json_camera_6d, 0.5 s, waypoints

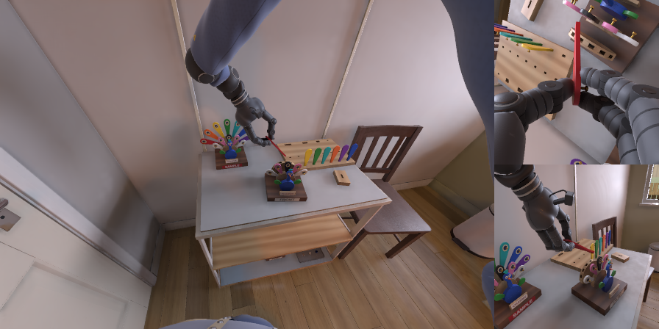R 83 -106 661, 56 60 58, -74 67 2, 1, tips 0 -13 176, 15 11 177, -15 10 178. Base. Camera 1335, 0 -75 -66
{"arm": {"position": [0.083, -0.106, 0.661], "rotation": [0.374, 0.444, -0.815, -0.742, 0.670, 0.025], "gripper": 0.001, "thumb": [0.000, -0.013, 0.176], "index": [0.015, 0.011, 0.177], "middle": [-0.015, 0.010, 0.178]}, "base": [0.000, 0.000, 0.000]}

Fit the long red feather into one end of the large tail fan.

{"arm": {"position": [0.009, -0.051, 0.679], "rotation": [0.820, -0.132, -0.557, -0.293, 0.739, -0.607], "gripper": 0.000, "thumb": [0.000, 0.002, 0.169], "index": [0.015, 0.001, 0.173], "middle": [-0.015, -0.002, 0.173]}, "base": [0.000, 0.000, 0.000]}
